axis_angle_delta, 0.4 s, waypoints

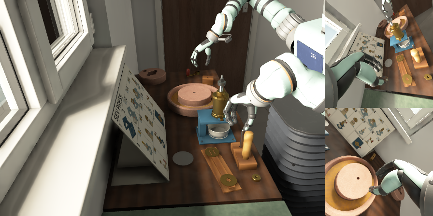R 479 -242 195, 0 0 -100, 100 9 0, 35, tips 12 16 105, 18 63 106, 4 63 106. L 467 330 252, 0 0 -100, -58 82 0, 25, tips 13 -20 104, 18 -58 105, 3 -58 105. Base. Camera 668 903 661, 0 -86 -52, -100 3 -5

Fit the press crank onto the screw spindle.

right position: 1.3 -13.8 -5.1; rotation: -0.01 0.02 1.00 25.0; gripper: 3.5; thumb: 0.0 0.0 0.0; index: 0.0 0.0 0.0
left position: 0.0 0.0 0.0; rotation: 0.55 0.83 -0.07 0.1; gripper: 2.5; thumb: 0.0 -0.1 0.0; index: 0.1 -0.1 0.0; middle: 0.0 0.0 0.0
base: 0.0 0.0 0.0
